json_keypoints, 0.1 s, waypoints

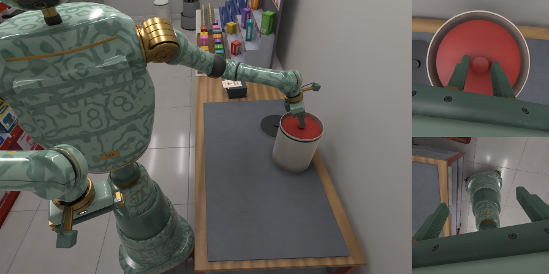R 409 -40 445, 0 0 -100, 0 -100 0, 110. L 172 752 254, 23 38 -90, 85 -52 -1, 35. Base. Camera 735 101 982, -64 25 -72, 39 92 -4
{"right": {"points": [408.9, -39.6, 564.9, 408.8, 25.3, 444.8, 408.8, -104.7, 444.9]}, "left": {"points": [145.2, 706.7, 362.1, 195.7, 737.5, 254.1, 148.8, 766.3, 254.4]}, "base": [0.0, 0.0, 0.000]}

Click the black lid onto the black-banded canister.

{"right": {"points": [409.2, -40.0, 564.6, 409.1, 25.0, 444.6, 409.0, -105.0, 444.6]}, "left": {"points": [102.0, 720.9, 391.3, 157.0, 749.9, 282.5, 92.4, 782.3, 282.5]}, "base": [0.3, -0.1, 0.000]}
